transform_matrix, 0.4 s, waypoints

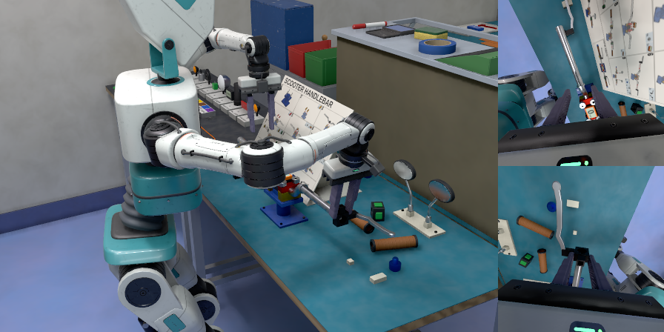R 479 -267 172, -7 25 -97, -96 -27 0, 35. L 364 192 252, 0 -6 -100, 100 7 0, 52. Base. Camera 40 -1574 930, 14 90 -41, 98 -17 -5
right matrix: 0.259 -0.963 -0.068 0.479 -0.932 -0.268 0.246 -0.267 -0.255 -0.001 -0.967 0.172; gripper: 0.035
left matrix: -0.068 0.998 0.003 0.364 0.996 0.068 -0.061 0.192 -0.061 -0.001 -0.998 0.252; gripper: 0.052
base: 0.000 0.000 0.000

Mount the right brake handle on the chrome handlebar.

right matrix: 0.254 -0.965 -0.070 0.448 -0.933 -0.263 0.246 -0.150 -0.256 0.003 -0.967 0.172; gripper: 0.026
